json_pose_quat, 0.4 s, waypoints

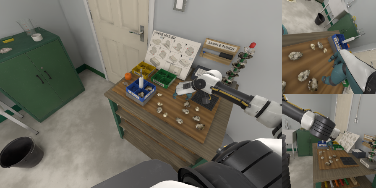R 402 -449 105, 16 -21 -97, 57 81 -8, 36, tips 15 11 124, 15 82 126, 6 44 74, -10 40 66, -21 39 60. Base. Head -24 49. Camera 61 -38 694, 60 -26 -76, -41 -91 0
{"arm": {"position": [0.402, -0.449, 0.105], "rotation": [0.106, 0.295, 0.947, -0.077], "gripper": 0.036, "thumb": [0.015, 0.011, 0.124], "index": [0.015, 0.082, 0.126], "middle": [0.006, 0.044, 0.074], "ring": [-0.010, 0.040, 0.066], "little": [-0.021, 0.039, 0.060]}, "base": [0.000, 0.000, 0.000], "head": [-0.419, 0.854]}

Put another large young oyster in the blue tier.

{"arm": {"position": [0.360, -0.458, 0.097], "rotation": [0.145, 0.032, 0.988, -0.037], "gripper": 0.037, "middle": [0.007, 0.044, 0.074]}}
